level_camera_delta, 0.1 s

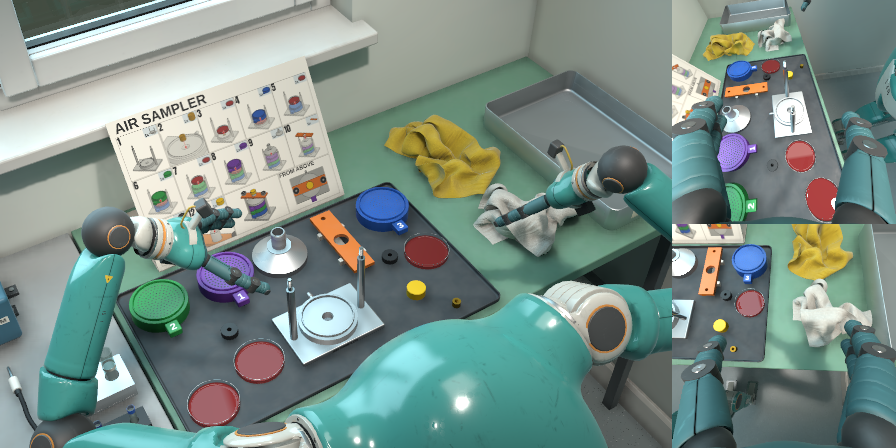R 331 1026 1099, -37 77 52, 81 0 58, 126, tips 0 -75 146, 12 74 147, -12 74 147. L -157 966 933, 73 57 38, 39 12 -92, 126, tips 0 75 145, 12 -74 147, -12 -74 147. Base. Camera 1222, -1 70 72, 100 1 0

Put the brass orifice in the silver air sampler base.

R466511496494490503500 L500501500500500500500 B500500500
